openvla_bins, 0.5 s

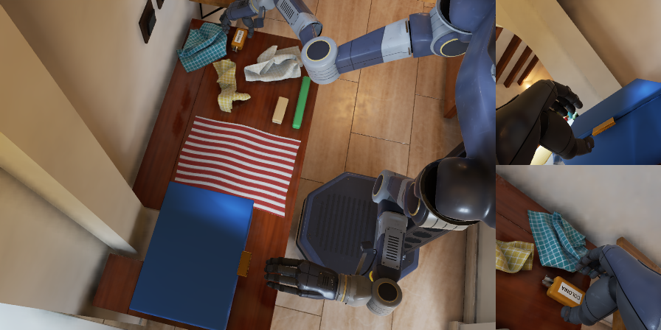R -32 -439 1440, -2 38 93, -96 -26 9, 62, tips 15 8 125, 21 86 125, 4 86 125, -12 86 122, -28 88 109. L 72 242 1015, -76 7 65, 61 43 67, 50, tips 15 -14 124, 21 -79 126, 4 -80 125, -12 -80 122, -27 -82 109. Base. Camera 1233, 2 -37 -93

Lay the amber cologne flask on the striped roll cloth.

127 139 156 128 128 128 166 128 128 128 128 128 128 128 128 128 128 128 128 128 128 128 128 128 128 128 128 128 133 128 128 128 128 128 128 128 128 128 128 128 128 128 128 128 128 128 128
